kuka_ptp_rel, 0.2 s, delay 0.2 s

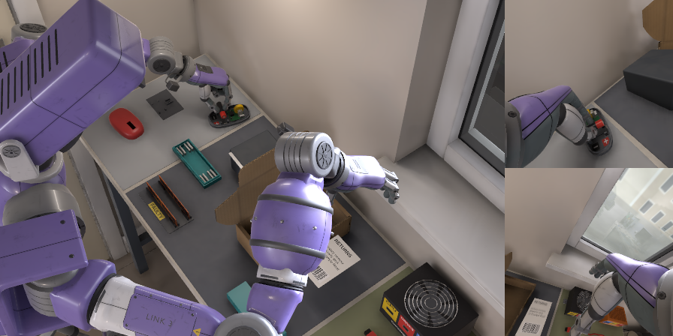R joints 104 46 -60 103 -119 93 -132, 560 -186 1159, 0 0 -100, 100 0 0, 96, tips 15 -12 123, 21 106 124, 4 106 125, -13 107 122. L joints 30 66 -29 91 67 -30 12, 486 386 830, 8 -18 -98, -100 4 -8, 0, tips 16 -36 123, 17 -57 125, 7 -45 63, -11 -43 55. Torso joints 471. Base. Camera 183 -792 2200, 18 57 -80, 93 -35 -4

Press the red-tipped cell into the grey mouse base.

L: PTP_REL {A1 0.28, A2 -0.48, A3 -0.14, A4 -0.29, A5 -1.07, A6 -0.26, A7 0.29}
L: GRIP(0.2)
